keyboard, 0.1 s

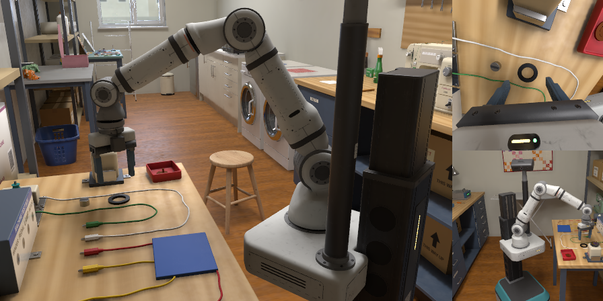R -298 400 1032, 1 100 0, 80 -1 60, 76. Base. Camera 474, 0 31 95, 100 1 0

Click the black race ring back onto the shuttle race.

> f7
